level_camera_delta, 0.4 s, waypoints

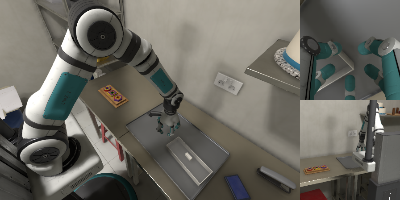R 112 671 472, 0 100 0, 83 0 55, 50, tips 0 -33 147, 31 -10 146, 19 26 146, -19 27 146, -31 -10 146. Base. Camera 1595, 2 69 72, 100 -3 0

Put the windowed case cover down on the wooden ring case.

R600513398500497500501t500500499i501500500m500500500r500500500l499500500 B500500500
